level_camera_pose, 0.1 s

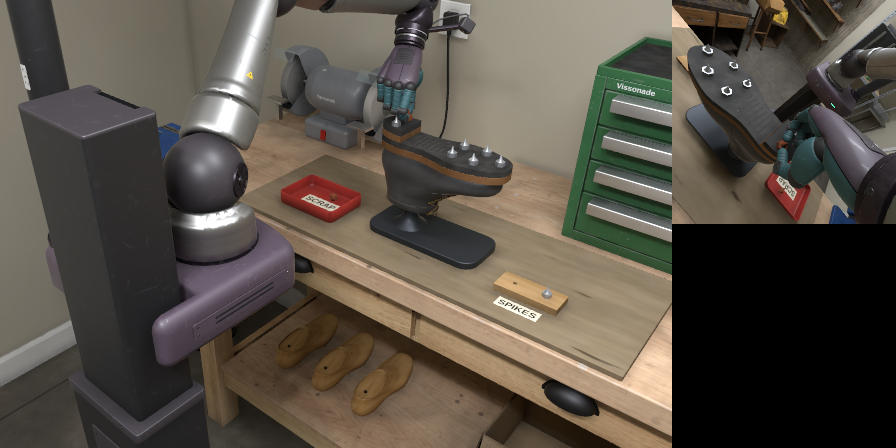R 140 489 1210, 0 100 0, -33 0 -94, 4, tips 18 32 106, 18 59 108, 7 44 74, -10 41 66, -22 39 59. Base. Camera 727, 1 51 86, 100 -1 0
R535622552500600500467500406004t500500500i500500500m500500500r500500500l500500500 B500500500

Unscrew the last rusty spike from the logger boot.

R535622552500600499505499400000t501508496i502492495m500500497r500500497l501500497
